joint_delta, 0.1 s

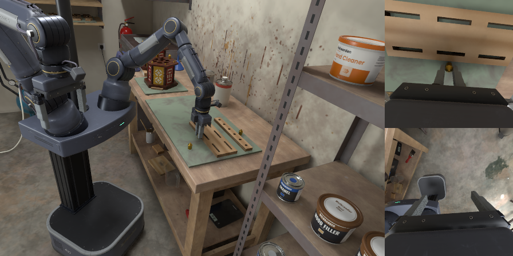R joints 9 -7 3 102 -20 84 -4, 331 -331 1187, 0 0 -100, 0 -100 0, 110. L joints 4 46 8 89 -34 51 77, 526 193 924, 0 0 -100, 79 -61 0, 18. Torso joints 577. Base. Camera 897 -729 1546, -35 79 -51, 89 45 10

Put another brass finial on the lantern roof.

R500499500501500500500500 L519436501543514512486482 B500500500
